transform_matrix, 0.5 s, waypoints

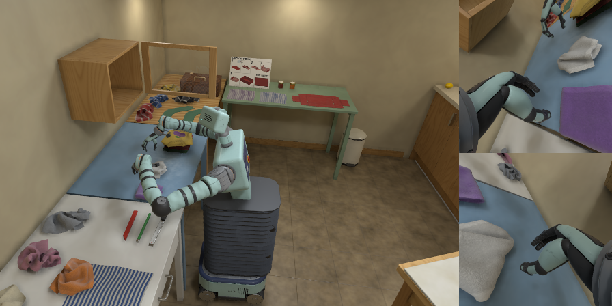R 574 -221 122, 8 4 -100, 89 45 9, 40, tips 13 13 105, 17 66 105, 4 65 105. L 560 81 143, 9 -11 -99, -66 74 -14, 42, tips 13 -12 105, 18 -67 105, 4 -67 105. Base. Camera 37 1500 1227, 2 -84 -54, -100 -5 5
right matrix: -0.455 0.887 0.079 0.574 0.890 0.453 0.043 -0.221 0.003 0.091 -0.996 0.122; gripper: 0.040; thumb: 0.013 0.013 0.105; index: 0.017 0.066 0.105; middle: 0.004 0.065 0.105
left matrix: -0.746 -0.659 0.092 0.560 -0.666 0.739 -0.107 0.081 0.003 -0.141 -0.990 0.143; gripper: 0.042; thumb: 0.013 -0.012 0.105; index: 0.018 -0.067 0.105; middle: 0.004 -0.067 0.105
base: 0.000 0.000 0.000

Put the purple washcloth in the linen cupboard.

right matrix: -0.455 0.887 0.078 0.576 0.891 0.453 0.041 -0.220 0.001 0.088 -0.996 0.122; index: 0.018 0.066 0.105
left matrix: -0.746 -0.660 0.090 0.561 -0.666 0.738 -0.109 0.083 0.006 -0.142 -0.990 0.142; middle: 0.003 -0.067 0.105
base: 0.028 0.016 0.242
